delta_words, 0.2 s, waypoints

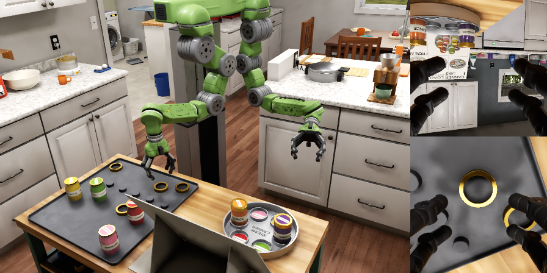R -223 791 1226, 1 100 -1, 86 0 51, 60, tips 19 -38 146, 18 38 146, -18 39 146, -18 -39 146. L 360 724 1204, -30 34 -89, 95 0 -32, 68, tips 19 42 147, 18 -42 147, -18 -41 147, -18 42 147. Base. Camera 883, -2 46 89, 100 5 0

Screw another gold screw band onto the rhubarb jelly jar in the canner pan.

R left 4 down 33 away 7 tipaway 1 ccw 3 tipleft 1 close 1i500500500r500500500 L right 0 tipaway 0t500500500i500500500m500500500r500501500 B500500500
